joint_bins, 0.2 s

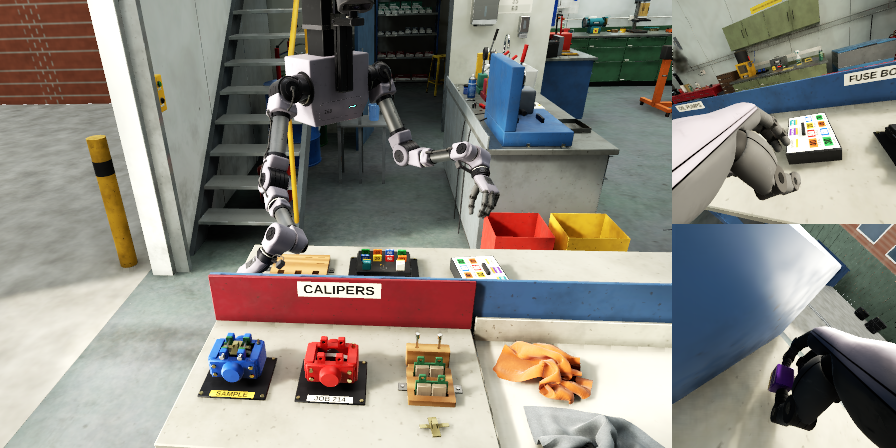R joints 21 28 53 -10 -85 104, 423 -630 23, 0 0 -100, -42 -91 0, 12, tips 15 26 108, 22 63 110, 5 44 64, -12 41 57, -27 38 53. L joints 28 1 82 34 -67 -11, 651 154 159, 9 -44 -90, -94 26 -22, 39, tips 15 -19 124, 23 -74 125, 5 -74 125, -11 -40 66, -27 -38 59. Torso joints 604. Base. Camera 1565 -1134 884, -72 53 -45, 60 80 -3

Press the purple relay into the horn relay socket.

119 128 160 141 111 114 0 128 128 128 128 128 128 128 129 127 128 129 127 128 128 128 128 129 129 144 125 122 105 128 128 128 128 128 128 128 128 128 128 128 128 128 128 128 128 128 128 128
